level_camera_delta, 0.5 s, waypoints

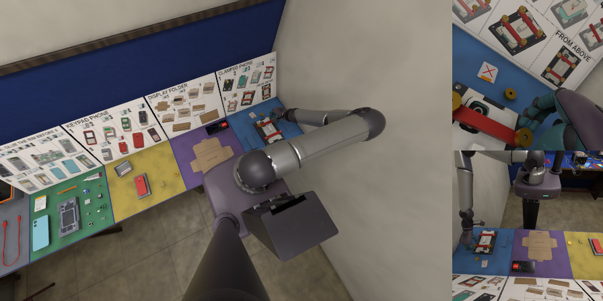R 320 876 568, 0 100 3, -30 -3 95, 28, tips 15 25 124, 24 68 126, 6 69 125, -10 40 66, -21 40 59. Base. Camera 932, 0 93 36, 100 0 0

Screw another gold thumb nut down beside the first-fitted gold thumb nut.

R502499503500472501476t501516496i499488497m500490498r500500497l500500497 B500500500
